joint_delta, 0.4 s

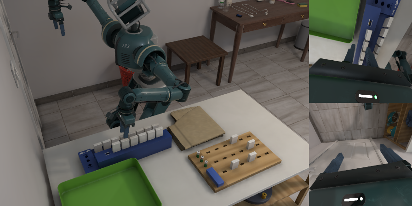R joints -16 135 41 95 -44 100 -148, 381 -293 417, 0 0 -100, 0 100 0, 110. L joints 61 85 -44 93 -92 100 -1, 406 521 213, 13 -1 -99, -13 -99 0, 32. Torso joints 344. Base. Camera 842 1407 1141, -45 -65 -61, -83 56 0

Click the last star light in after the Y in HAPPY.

R500500500499500501500500 L506665415489593426362501 B500500500
